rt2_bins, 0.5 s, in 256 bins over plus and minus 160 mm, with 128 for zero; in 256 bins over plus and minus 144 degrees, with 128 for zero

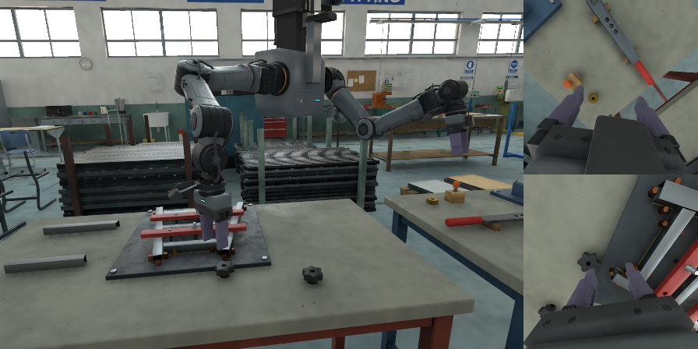R 298 -716 65, 0 0 -100, -100 9 0, 53. L 658 76 208, 24 -7 -97, -1 -100 7, 94. Base. Camera 858 -1142 409, -66 71 -25, 74 68 -2

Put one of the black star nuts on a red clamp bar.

0 160 120 118 128 128 137 112 128 128 128 128 128 128 0 128 128 128
